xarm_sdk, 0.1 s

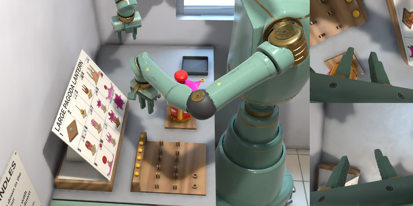R 538 -199 264, 6 -26 -96, -97 -22 0, 50. L 482 114 154, 0 -1 -100, 67 -74 0, 30. Base. Camera 475 1182 1220, -2 -72 -70, -100 7 -5
right.set_servo_cartesian([538.3, -198.6, 263.5, 179.9, -15.5, -77.0])
right.set_gripper_position(386)
left.set_servo_cartesian([482.0, 113.5, 154.0, 179.7, 0.3, 42.4])
left.set_gripper_position(231)
base.move(0.0, 0.0, 0.0)

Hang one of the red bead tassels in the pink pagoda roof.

right.set_servo_cartesian([538.3, -198.5, 263.4, 179.9, -15.6, -77.0])
left.set_servo_cartesian([500.8, 152.9, 124.4, 179.6, -0.2, 48.4])
left.set_gripper_position(208)
base.move(0.0, -0.1, 0.0)
